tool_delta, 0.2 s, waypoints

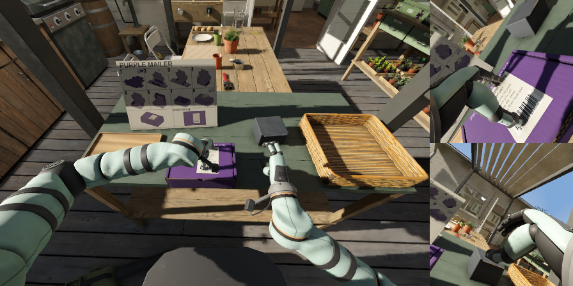R 149 406 283, -13 56 82, 21 -79 57, 40, tips 13 13 104, 18 66 105, 3 65 105. L -28 493 333, 2 100 4, -30 5 -95, 77, tips 14 4 104, 18 -85 105, 3 -86 105. Base. Head 0 45. Camera 578, 0 78 63, 100 0 0

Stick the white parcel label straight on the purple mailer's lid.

R500500500500500500501t500500500i500500500m500500500 L501502501500500500499t500499500i500500500m501500500 B500500500 E501500
